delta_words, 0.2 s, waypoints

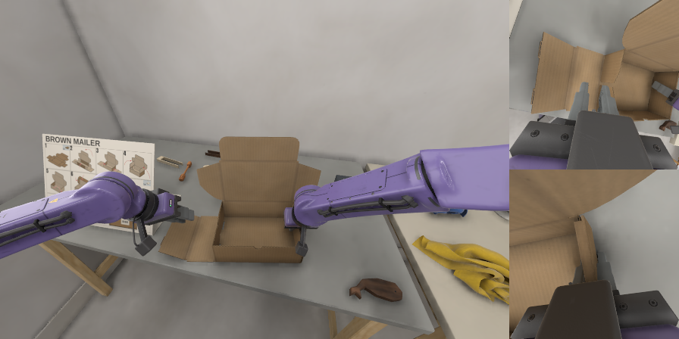R 135 505 371, 1 92 40, 100 0 -2, 13. L -193 405 330, 36 82 45, 92 -40 -1, 20. Base. Head 0 36. Camera 530, 0 59 81, 100 0 0

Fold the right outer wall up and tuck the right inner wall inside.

R right 18 down 4 near 23 tipaway 1 close 9 L left 49 down 24 away 4 tipnear 3 cw 2 tipright 12 B500500500
